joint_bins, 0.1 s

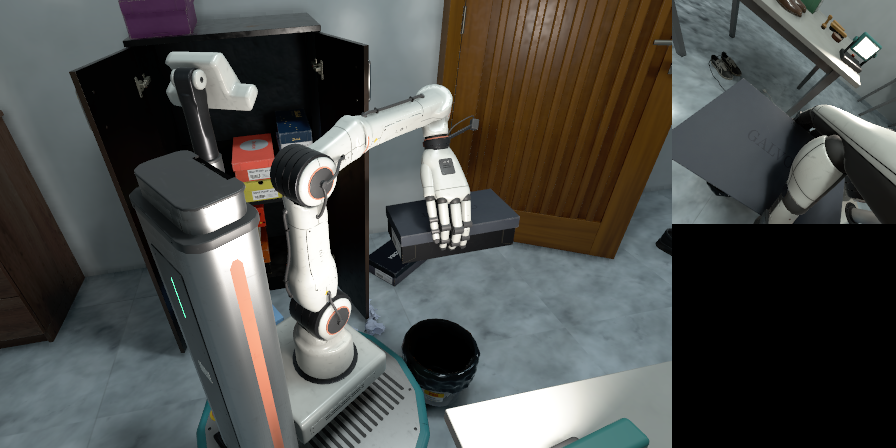R joints -1 -8 100 -68 127 76, 437 -77 713, 10 14 -98, -52 -84 -17, 136, tips 22 -26 169, 31 153 173, 6 150 178, -18 148 173, -40 150 144. Torso joints 25. Base. Camera -360 -552 1315, 55 62 -56, 73 -68 -5

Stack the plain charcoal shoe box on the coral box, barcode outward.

124 121 132 123 137 125 255 128 128 128 128 128 128 128 128 128 128 128 128 128 128 128 128 128 128 128
